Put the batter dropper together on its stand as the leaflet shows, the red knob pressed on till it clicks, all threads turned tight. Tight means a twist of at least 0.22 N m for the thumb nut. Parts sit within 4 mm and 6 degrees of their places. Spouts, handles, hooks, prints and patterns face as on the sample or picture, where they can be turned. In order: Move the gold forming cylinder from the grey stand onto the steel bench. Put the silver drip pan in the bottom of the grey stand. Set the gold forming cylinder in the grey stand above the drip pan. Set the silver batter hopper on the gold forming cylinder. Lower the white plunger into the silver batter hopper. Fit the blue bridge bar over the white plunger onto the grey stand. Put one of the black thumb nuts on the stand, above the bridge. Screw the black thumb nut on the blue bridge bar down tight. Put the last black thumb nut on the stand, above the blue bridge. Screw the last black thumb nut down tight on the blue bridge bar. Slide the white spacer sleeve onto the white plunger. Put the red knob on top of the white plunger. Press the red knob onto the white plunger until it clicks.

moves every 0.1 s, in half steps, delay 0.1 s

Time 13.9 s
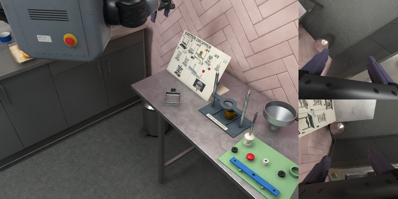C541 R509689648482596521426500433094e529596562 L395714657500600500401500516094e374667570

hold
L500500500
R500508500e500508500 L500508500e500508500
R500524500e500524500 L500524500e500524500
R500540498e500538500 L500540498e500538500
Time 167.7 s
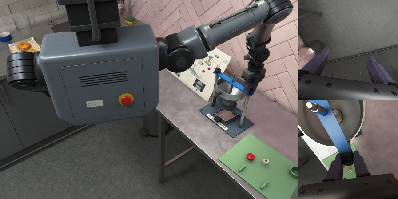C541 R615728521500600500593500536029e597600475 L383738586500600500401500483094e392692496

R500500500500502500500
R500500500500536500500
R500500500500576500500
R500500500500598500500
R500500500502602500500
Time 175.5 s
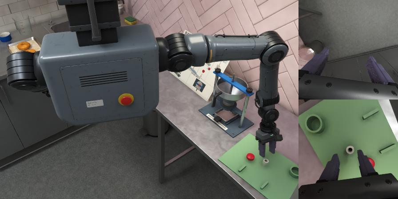C541 R630776463512595471407500463046e603637473 L383738586500600500401500483094e392692496

R495534488
R495550482498502502500
R501554482
R503544488500502500500
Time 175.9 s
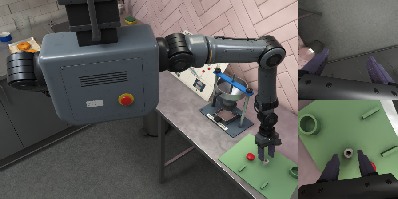C541 R630784460510595470406499465046e601647474 L383738586500600500401500483094e392692496

R503528490
R502512496
hold
hold
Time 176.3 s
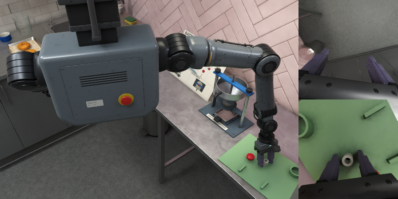C541 R630789459510595470406499465046e600651475 L383738586500600500401500483094e392692496

R500500500500500500460
R500500500500500500460
R500500500500500500460
hold
R500500500500500500461
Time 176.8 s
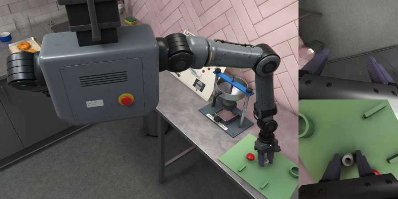C541 R630789459510595470406499465025e600651475 L383738586500600500401500483094e392692496

hold
hold
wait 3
R500486500
R500470502500498500500
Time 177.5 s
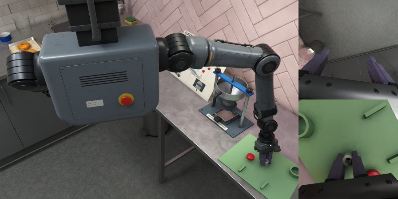C541 R630788459510595470406499465023e600650474 L383738586500600500401500483094e392692496

R500446506500486500500
R495430514500476500500
R488418525500470500500
R481416537500466500500
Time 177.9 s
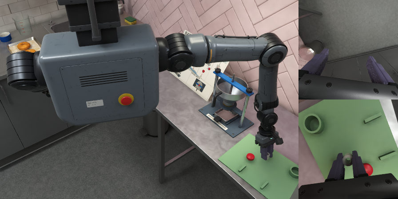C541 R629774462515595473413500451023e603634472 L383738586500600500401500483094e392692496

R476418546500464500500
R474420552500464502500e498428476
R473424556500464502500e496436472
R473428560500464500500
